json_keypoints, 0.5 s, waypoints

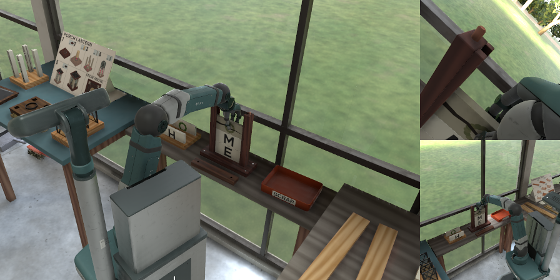R 192 -560 193, 0 0 -100, 20 -98 0, 8, tips 15 36 125, 22 59 126, 3 59 125. Base. Camera -759 423 1118, 59 -54 -59, -66 -75 3
{"arm": {"points": [191.7, -560.3, 313.1, 188.9, -546.3, 193.1, 194.6, -573.8, 193.0], "thumb": [14.9, 36.3, 125.1], "index": [21.8, 59.5, 125.8], "middle": [3.1, 59.5, 125.2]}, "base": [0.0, 0.0, 0.000]}

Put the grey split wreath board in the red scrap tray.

{"arm": {"points": [191.9, -559.9, 372.7, 189.8, -549.9, 252.7, 193.8, -569.5, 252.7], "thumb": [13.9, 46.3, 122.1], "index": [20.9, 55.6, 124.6], "middle": [3.3, 55.9, 123.8]}, "base": [-0.2, 0.0, 0.000]}
